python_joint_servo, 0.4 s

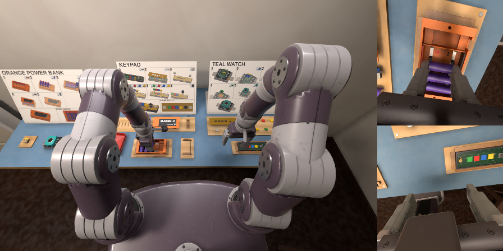R joints 9 13 26 123 0 18 -9, 339 -234 143, 1 0 -100, 0 -100 0, 94. L joints -4 31 37 100 0 12 91, 394 168 41, 1 0 -100, -100 5 -1, 40. Torso joints 714. Base. Camera 11 -4 796, 54 -3 -84, -6 -100 0
right.servo_j([0.157, 0.229, 0.451, 2.143, -0.003, 0.312, -0.154])
right.gripper.move(0.094)
left.servo_j([-0.064, 0.536, 0.642, 1.751, -0.005, 0.205, 1.589])
left.gripper.move(0.040)
torso.move(0.714)
base.move(0.000, 0.000, 0.000)

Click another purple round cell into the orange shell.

right.servo_j([0.157, 0.228, 0.450, 2.143, -0.004, 0.314, -0.154])
left.servo_j([-0.052, 0.514, 0.625, 1.755, -0.003, 0.239, 1.576])
